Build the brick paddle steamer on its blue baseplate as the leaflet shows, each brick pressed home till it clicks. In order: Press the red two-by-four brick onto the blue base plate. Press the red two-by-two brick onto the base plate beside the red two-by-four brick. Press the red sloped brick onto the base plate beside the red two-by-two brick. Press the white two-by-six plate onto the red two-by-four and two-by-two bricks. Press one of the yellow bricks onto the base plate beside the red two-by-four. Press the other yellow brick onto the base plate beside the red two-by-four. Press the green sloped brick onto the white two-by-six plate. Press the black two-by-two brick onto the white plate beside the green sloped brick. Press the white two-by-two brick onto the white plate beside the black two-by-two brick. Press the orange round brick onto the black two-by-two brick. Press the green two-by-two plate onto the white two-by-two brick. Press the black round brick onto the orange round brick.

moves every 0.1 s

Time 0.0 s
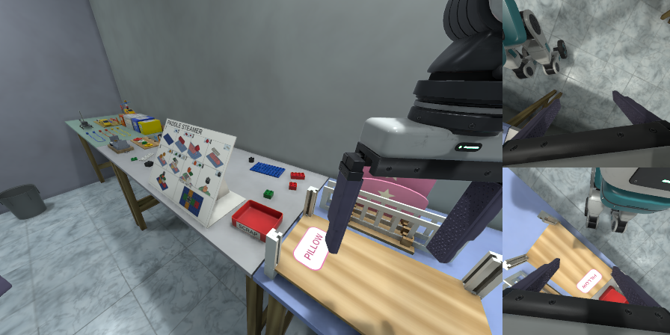C528 R544554290500600500401500510128e609501255 L395566285500600500400500510128e369510215 E505528

hold
R500498500 L500498500
R500493500e500493500 L500493500e500493500
R500486500e500485500 L500486500e500485500
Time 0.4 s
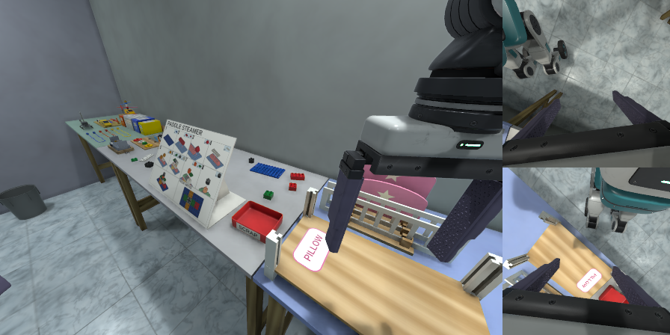C528 R544554290500600500401500510128e609502255 L395565285500600500400500510128e369511215 E505528

R500480500e500480500 L500479500e500480500
R500475500e499478500 L500475500e500479501
R500475500e499478500 L500476500e500478500
R500479500e500479500 L500479500e500479500
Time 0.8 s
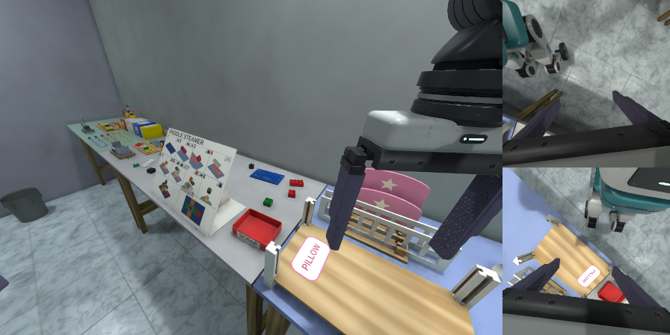C528 R544552290500600500401500510128e609502255 L395564285500600500400500510128e369511215 E505528

R500480500e500480500 L500479500e500479500
R500480500e500480500 L500480500e500480500
R500480500e500480500 L500481500e500480500
R500480500e500480500 L500480500e500480500
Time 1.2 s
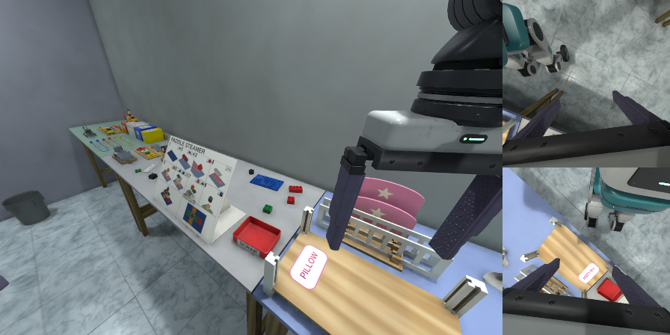C528 R544552290500600500401500510128e609501255 L395564285500600500400500510128e369510215 E505528

R500480500e500480500 L500480500e500480500
R500481500e500480500 L500481500e500480500
R500481500e500480500 L500481500e500480500
R500484500e501481500 L500484500e500481500
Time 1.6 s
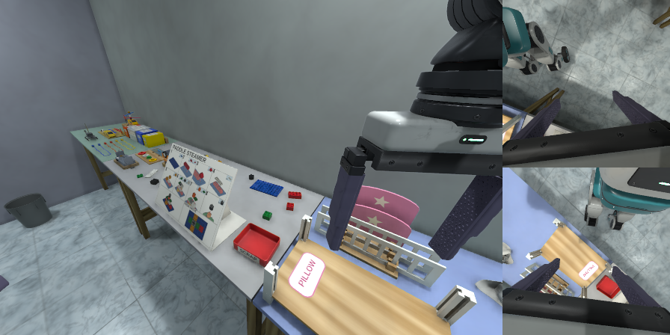C528 R544553290500600500401500510128e609501255 L395564285500600500400500510128e369510215 E505528

R500491500e501486501 L500490500e499486499
R500497500
hold
hold
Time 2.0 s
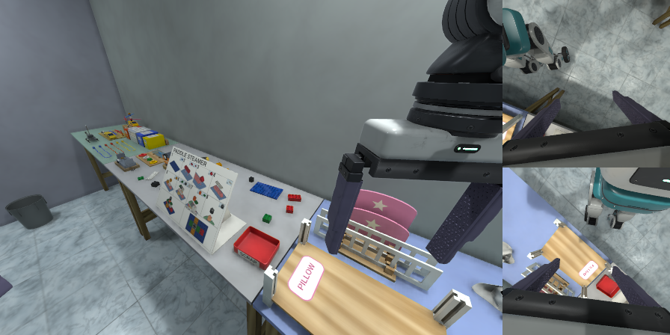C528 R544554290500600500401500510128e609501256 L395566285500600500400500510128e369510215 E505528

hold
hold
B500500501
R500500500 L500500500 B502500507
B504500517
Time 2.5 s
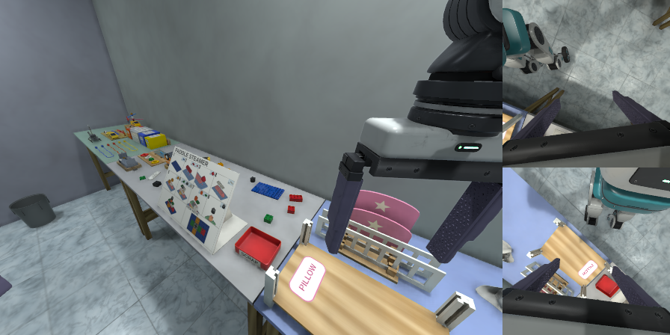C527 R544554290500600500401500510128e610501255 L395566285500600500400500510128e369510216 E505528

B506500527
L499500500 B508500535
B510501544
R499500501 B512501552
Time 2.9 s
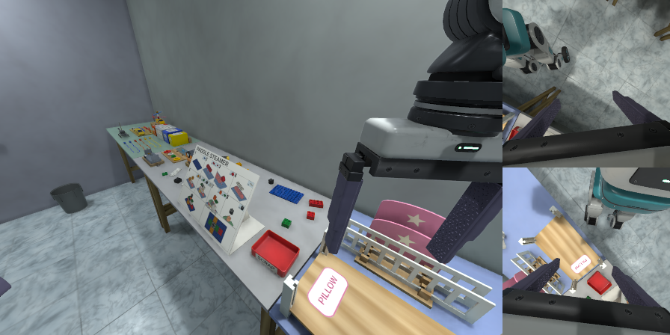C528 R544554290500600500401500510128e610501253 L395566285500600500400500510128e369510217 E505528

L499500500 B513501559
B514501565
L500500499 B515501570
B517501574
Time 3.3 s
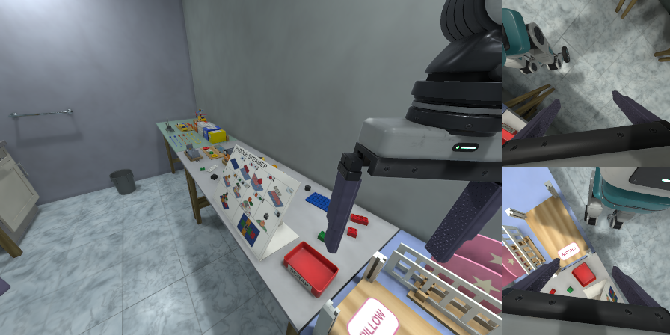C528 R544554291500600500401500510128e610501252 L395566284500600500400500510128e369510218 E505528

B517501576
B518501578
B518501579
B517501578
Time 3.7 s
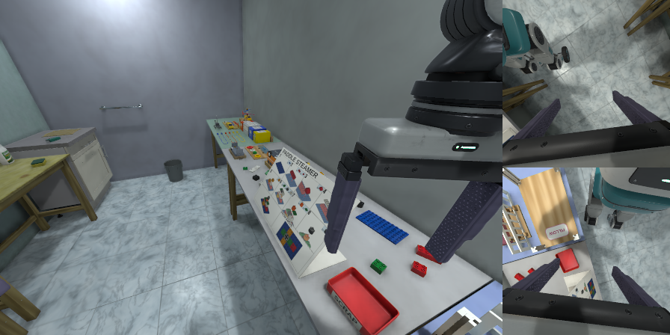C528 R544554291500600500401500510128e610501251 L395566284500600500400500510128e369510217 E505528

B517501576
B516501573
B515501569
B514501563
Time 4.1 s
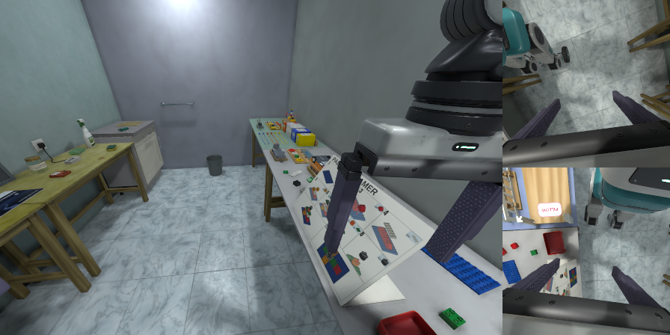C528 R544554291500600500401500510128e610501252 L395566284500600500400500510128e369510217 E505528

B513501557
B511501550
B509500542
B508500533
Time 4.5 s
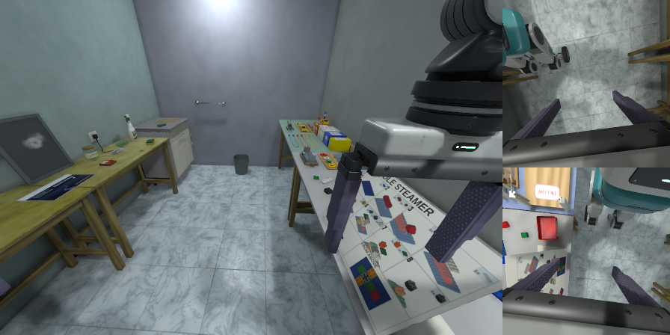C528 R544554291500600500401500510128e609501256 L395566284500600500400500510128e369510215 E505528

R501500499 B506500523
L501500501 B503500514
B502500505
B506500501
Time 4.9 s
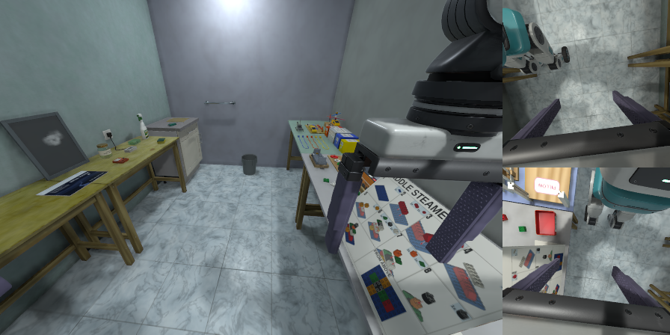C527 R544554291500600500401500510128e609501256 L395566285500600500400500510128e369510215 E505528

R501500500 B514500500
B525500500
B535500500
B544500501
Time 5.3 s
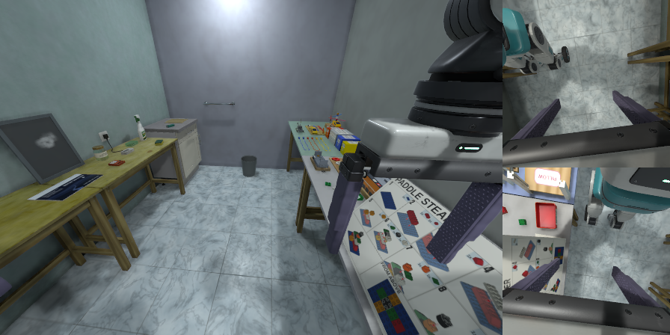C527 R544554290500600500401500510128e609501253 L395566285500600500400500510128e369510213 E505528

B551500501
B557500501
B561500501
L500500501 B564500501
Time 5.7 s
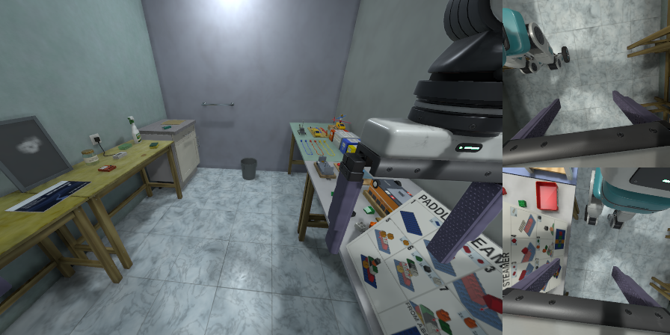C528 R544554290500600500401500510128e609501252 L395566285500600500400500510128e369510212 E505528

B566500501
B566500501
B565500501
B562500501
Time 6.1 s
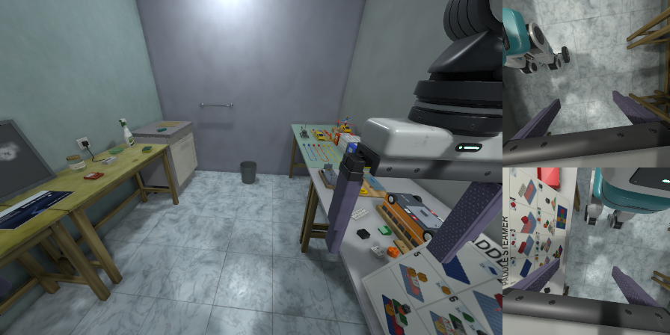C528 R544554290500600500401500510128e609501255 L395566285500600500400500510128e369510215 E505528

B558500501
B552500501
B545500501
B537500501
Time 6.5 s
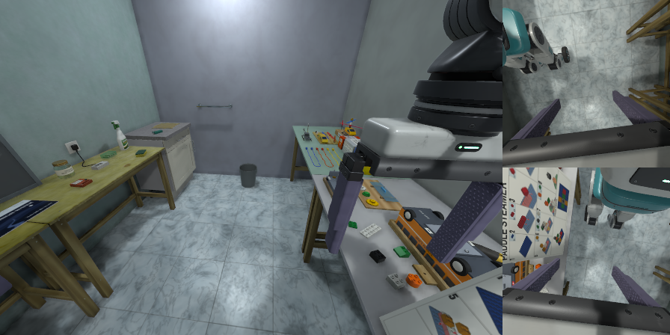C528 R544554290500600500401500510128e609501253 L395566285500600500400500510128e369510213 E505528

B528500500
B518500500
B508500500
B502500497
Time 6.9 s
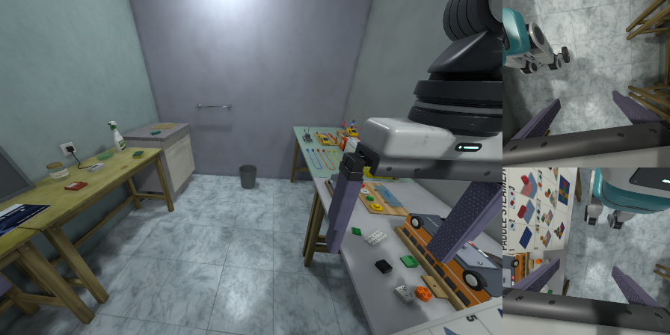C528 R544554290500600500401500510128e609501255 L395566285500600500400500510128e369510215 E505528

B501500491
B503500482
B505500474
L501500501 B507500466
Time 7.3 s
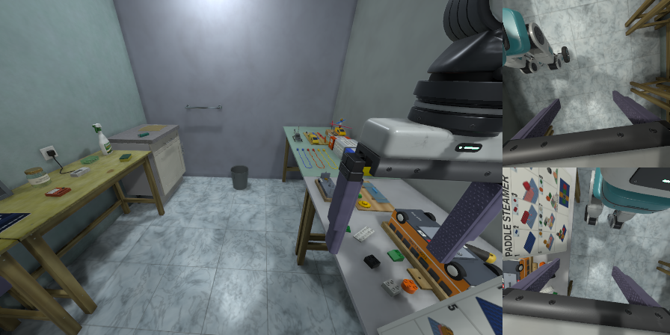C528 R544554290500600500401500510128e609501257 L395566285500600500400500510128e369510213 E505528

B508500458
B510500451
R501500500 L500500501 B511500444
B511499439
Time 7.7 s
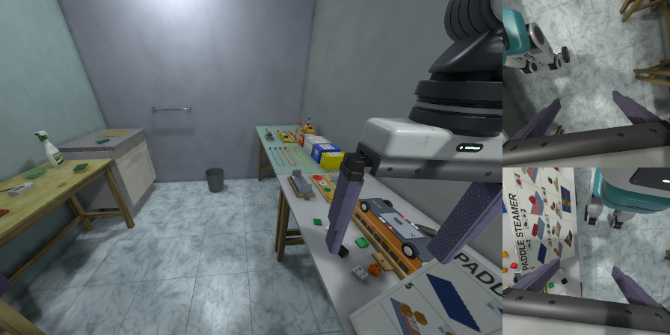C528 R544554290500600500401500510128e608501257 L395566285500600500400500510128e369510212 E505528

B512499434
L501500500 B513499429
B514499425
B514499423
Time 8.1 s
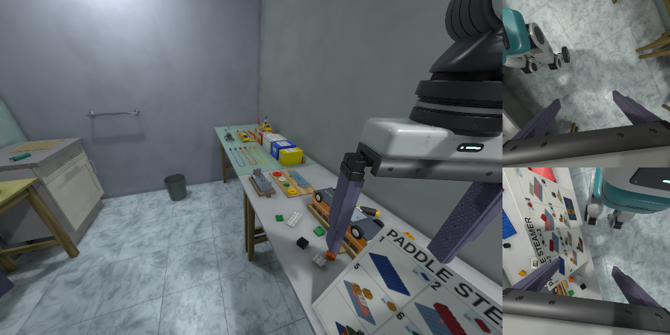C528 R544554290500600500401500510128e608501258 L396566285500600500400500510128e369510211 E505528

B514499421
B514499420
B515499420
B515499421
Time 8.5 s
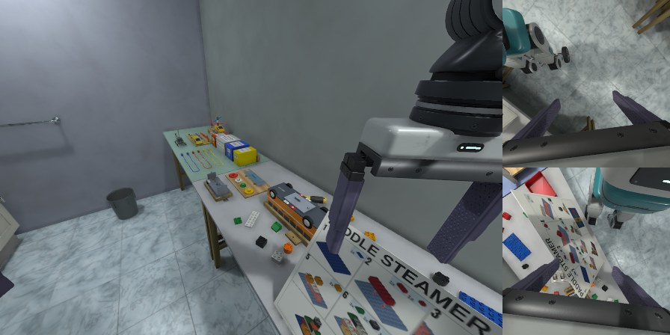C528 R544554290500600500401500510128e608501258 L396566285500600500400500510128e369510211 E505528

B514499422
B514499424
B513499428
B512499433
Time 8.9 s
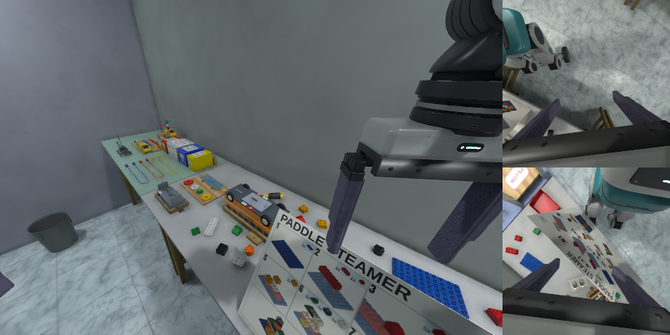C528 R544554290500600500401500510128e608501257 L395566285500600500400500510128e369510212 E505528

B511499438
B511500443
B509500449
B508500457
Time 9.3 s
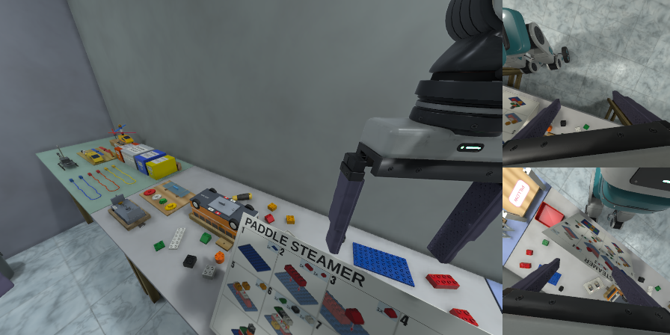C528 R544554290500600500401500510128e609501257 L395566285500600500400500510128e369510213 E505528

L500499499 B507500464
B505500472
B503499480
L499500499 B502500489
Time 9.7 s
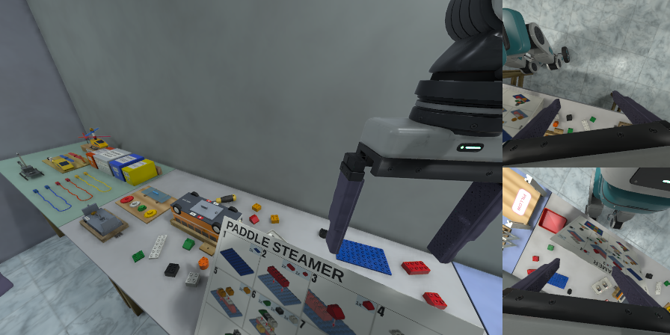C528 R544554290500600500401500510128e609501256 L395566285500600500400500510128e369510215 E505528

R499500500 L499500498
hold
hold
hold
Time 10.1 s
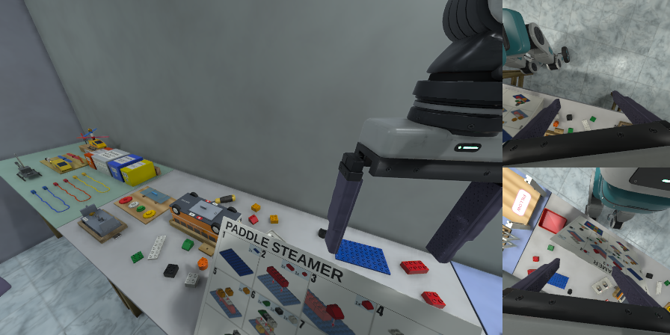C528 R544554290500600500401500510128e609501256 L395566285500600500400500510128e369510215 E505528

hold
hold
hold
E499511
E498533
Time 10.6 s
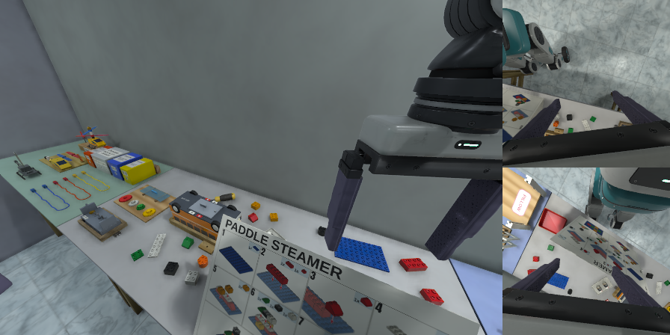C529 R544554291500600500401500510128e609500256 L395565285500600500400500510128e369509215 E505529

E497555
E497561
E497545
hold
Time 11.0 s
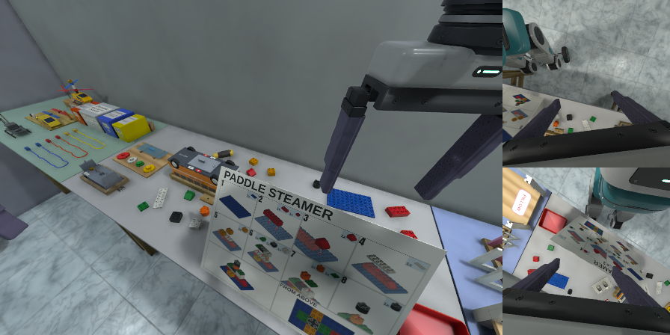C541 R543549293500600500400500509128e609496259 L394561285500600500400500509128e369505215 E505541

hold
hold
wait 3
E499500
E485500
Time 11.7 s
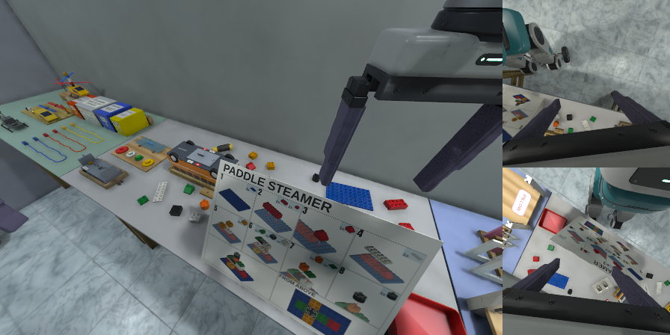C543 R543548293500600500400500508128e609495260 L394560285500600500400500508128e369504215 E504543

E457500
E423500
E395500
E381500
